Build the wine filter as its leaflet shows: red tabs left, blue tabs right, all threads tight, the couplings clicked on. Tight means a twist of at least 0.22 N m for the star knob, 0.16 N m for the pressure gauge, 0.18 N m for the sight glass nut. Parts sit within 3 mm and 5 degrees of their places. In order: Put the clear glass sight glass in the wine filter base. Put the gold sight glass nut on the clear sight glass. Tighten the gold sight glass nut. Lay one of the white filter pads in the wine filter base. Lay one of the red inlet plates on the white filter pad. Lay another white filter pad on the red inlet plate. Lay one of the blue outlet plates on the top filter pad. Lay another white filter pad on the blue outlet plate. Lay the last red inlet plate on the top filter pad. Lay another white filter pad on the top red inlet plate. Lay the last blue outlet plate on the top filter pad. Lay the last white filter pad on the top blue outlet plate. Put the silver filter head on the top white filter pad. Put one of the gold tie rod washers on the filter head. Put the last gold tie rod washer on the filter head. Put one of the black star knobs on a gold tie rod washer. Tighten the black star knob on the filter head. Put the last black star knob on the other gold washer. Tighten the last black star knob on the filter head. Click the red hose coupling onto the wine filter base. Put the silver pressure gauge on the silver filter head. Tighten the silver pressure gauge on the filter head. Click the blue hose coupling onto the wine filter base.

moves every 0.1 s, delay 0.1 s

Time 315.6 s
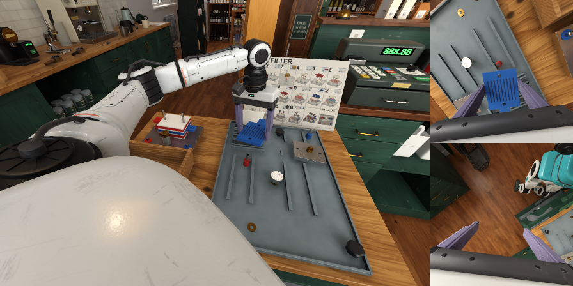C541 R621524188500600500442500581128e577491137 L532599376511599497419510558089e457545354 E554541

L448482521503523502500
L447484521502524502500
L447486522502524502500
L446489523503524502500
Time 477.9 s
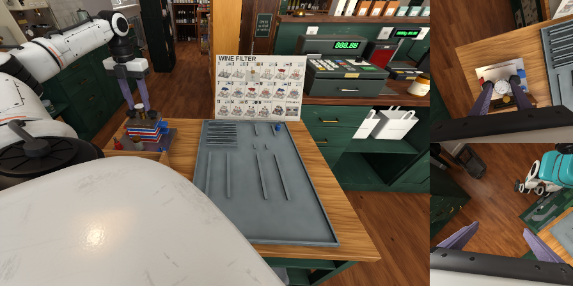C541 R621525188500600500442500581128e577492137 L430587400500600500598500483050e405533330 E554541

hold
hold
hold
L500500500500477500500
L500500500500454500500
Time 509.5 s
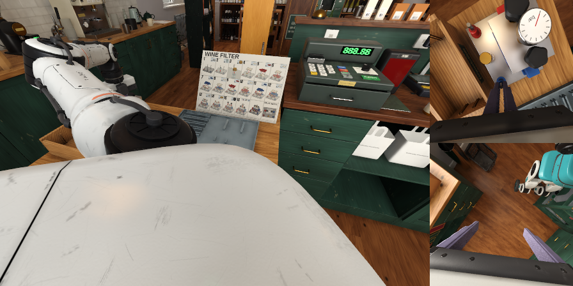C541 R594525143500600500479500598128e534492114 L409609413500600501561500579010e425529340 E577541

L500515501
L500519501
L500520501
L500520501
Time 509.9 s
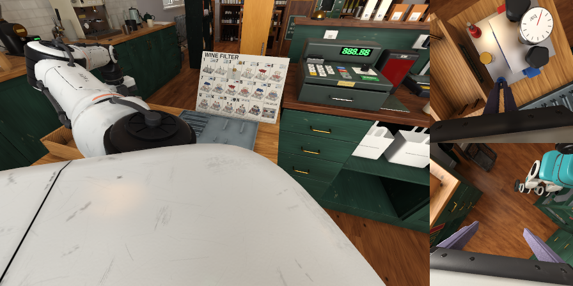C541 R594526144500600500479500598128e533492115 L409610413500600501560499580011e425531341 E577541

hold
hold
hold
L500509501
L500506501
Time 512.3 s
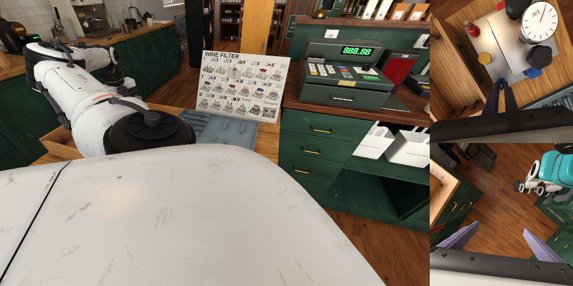C542 R594525143500600500479500598128e534492114 L409611413500600501561499579025e425531340 E577541

hold
L501498499500501500500
L502483496500506500500
L504468492500514500536e495477489
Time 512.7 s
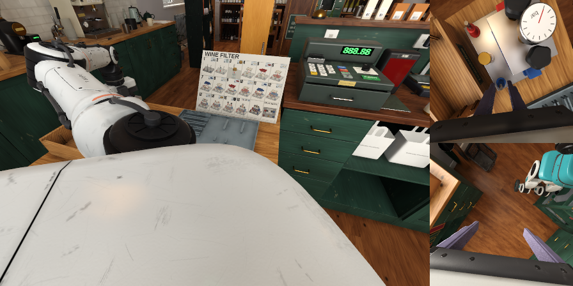C542 R594525143500600500479500598128e534492114 L409611412500600501561500579034e425531340 E577541

L508464485500526500500
L513469479500535500500
L513475478500537500500
L511480481499534500500
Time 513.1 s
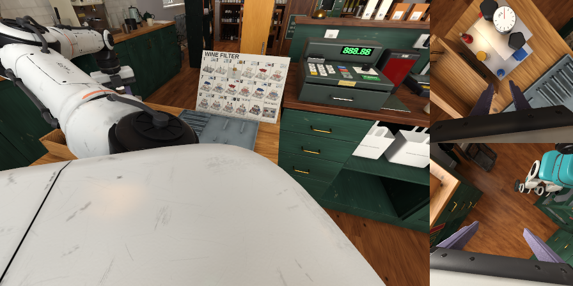C541 R594525143500600500479500598128e534492114 L413597407499600501585500553055e420521332 E577541

L508485485499526499500
L506490490499518499500
L504495495499510499500
hold
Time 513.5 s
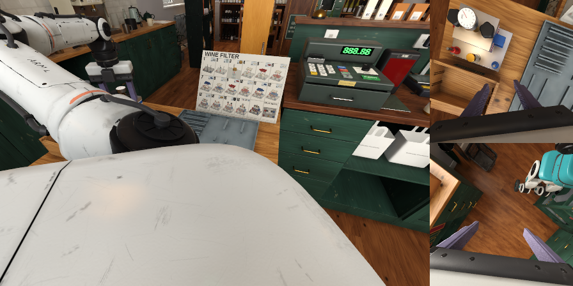C541 R594525143500600500479500598128e534492114 L416590400500600501599500514070e417517325 E577541

L500500500500500500500
hold
hold
hold
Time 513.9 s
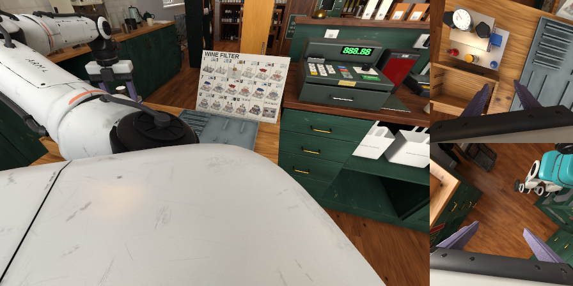C541 R594525143500600500479500598128e534492114 L417590399500600500599500511070e417517324 E577541

hold
L500501500
L500502500
hold
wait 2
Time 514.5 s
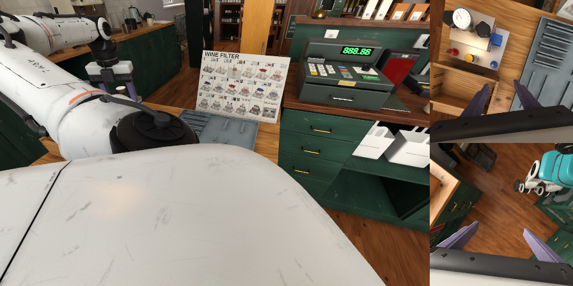C541 R594525143500600500479500598128e534492114 L417590399500600500599500512070e417517324 E577541

hold
hold
hold
hold
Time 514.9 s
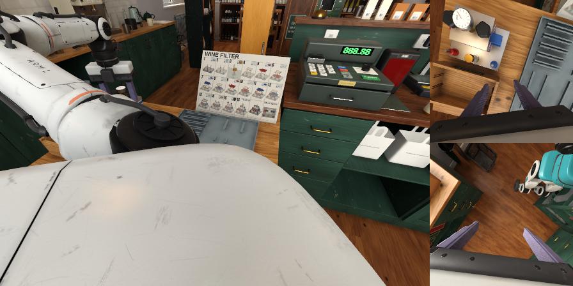C541 R594525143500600500479500598128e534492114 L417590400500600500599500512070e417517324 E577541

hold
hold
hold
hold
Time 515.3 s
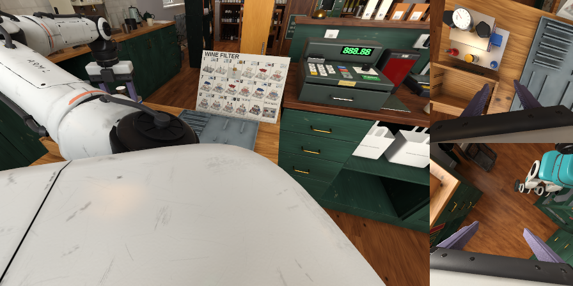C542 R594525143500600500479500598128e534492114 L417590399500600500599500512070e417517324 E577541

done
